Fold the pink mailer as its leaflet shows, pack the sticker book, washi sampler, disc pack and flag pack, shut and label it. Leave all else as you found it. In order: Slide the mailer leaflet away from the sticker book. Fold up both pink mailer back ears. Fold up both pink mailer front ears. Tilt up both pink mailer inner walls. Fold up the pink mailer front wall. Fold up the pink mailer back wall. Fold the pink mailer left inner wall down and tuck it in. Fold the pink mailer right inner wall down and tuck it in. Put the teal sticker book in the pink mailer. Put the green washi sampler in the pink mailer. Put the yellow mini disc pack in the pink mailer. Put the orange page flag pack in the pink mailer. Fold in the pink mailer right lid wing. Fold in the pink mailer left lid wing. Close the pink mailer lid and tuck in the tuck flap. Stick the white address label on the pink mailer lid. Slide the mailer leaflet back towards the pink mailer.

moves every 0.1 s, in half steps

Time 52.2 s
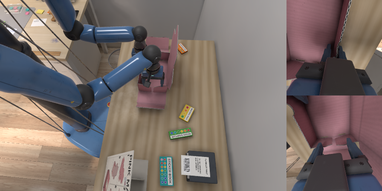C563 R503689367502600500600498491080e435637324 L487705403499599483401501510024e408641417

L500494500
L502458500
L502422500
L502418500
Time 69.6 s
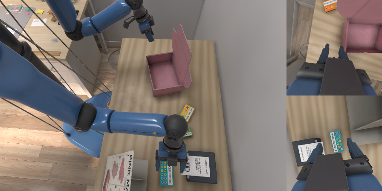C563 R516678264496588453400500508081e440636305 L503670429531595500502500400034e410641417

R500500500500500500500
R500500500
hold
R498498500
R496498499 L499500498
hold
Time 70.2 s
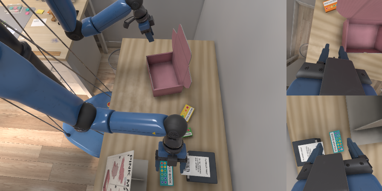C563 R516678264496588453400500508081e440636305 L502670429531595501502500400034e410641417

L498500500
R500498500
hold
R500502500 L500502500
R500514500e500514500 L500512500e502514500
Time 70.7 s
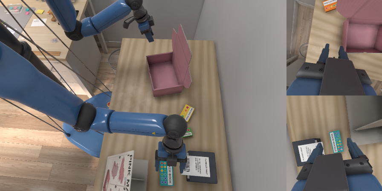C563 R516678264496588453400500508081e440636305 L502671429531595501502500400034e409641417

R500530500e500532500 L500530500e502532500
R500542500e500542500 L500542500e500542500
R500544500e498542500 L500544500e500542500
R500540500e500540500 L500540500e500540500
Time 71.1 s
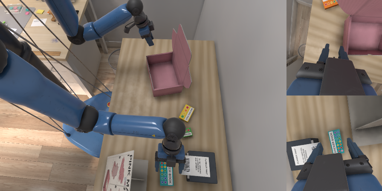C563 R516687264496588453400500508081e440644305 L502679429531595501502500400034e409649417

R500528500e500534500 L500528500e502534500
hold
hold
hold
